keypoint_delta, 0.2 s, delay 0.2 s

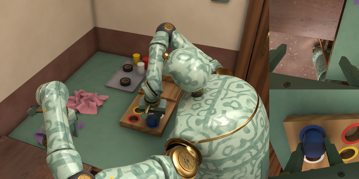R 57 895 989, 3 97 23, -98 -2 20, 40. L -250 731 687, 0 100 0, 47 0 88, 110. Base. Camera 955, -2 59 80, 100 3 0

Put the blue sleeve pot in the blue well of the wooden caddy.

R504503500494499504513501500 L501500501499500500499499500 B500500500
